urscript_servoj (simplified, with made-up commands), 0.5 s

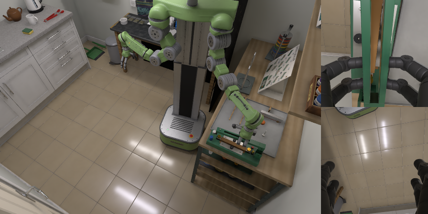R joints 101 -37 74 77 118 151 35, 23 -513 143, 0 0 -100, 95 -31 0, 126, tips 18 -74 147, 18 74 147, -18 74 147, -18 -74 147. L joints 36 7 65 27 43 -124 1, 486 490 130, -1 0 -100, -99 12 0, 25, tips 20 21 129, 18 -20 129, -18 -20 129, -18 21 129. Torso joints 787. Base. Camera 1269 261 1341, -57 -23 -79, -33 94 -4
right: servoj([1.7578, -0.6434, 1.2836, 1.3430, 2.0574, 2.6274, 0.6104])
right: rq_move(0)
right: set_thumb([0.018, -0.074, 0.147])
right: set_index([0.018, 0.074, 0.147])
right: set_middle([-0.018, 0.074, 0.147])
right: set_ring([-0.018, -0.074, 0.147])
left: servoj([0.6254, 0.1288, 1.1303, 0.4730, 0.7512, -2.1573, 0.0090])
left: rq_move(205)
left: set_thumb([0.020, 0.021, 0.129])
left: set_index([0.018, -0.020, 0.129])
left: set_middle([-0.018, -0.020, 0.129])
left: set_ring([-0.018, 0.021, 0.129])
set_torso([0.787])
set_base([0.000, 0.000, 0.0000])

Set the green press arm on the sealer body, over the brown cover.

right: servoj([1.7587, -0.6424, 1.2825, 1.3427, 2.0583, 2.6265, 0.6105])
left: servoj([0.6082, 0.1579, 1.0754, 0.4800, 0.7242, -2.1169, -0.0634])
left: rq_move(235)
left: set_thumb([0.018, 0.003, 0.119])
left: set_index([0.018, 0.010, 0.109])
left: set_middle([-0.018, 0.009, 0.110])
left: set_ring([-0.018, -0.010, 0.107])
set_base([0.000, 0.000, 0.0001])
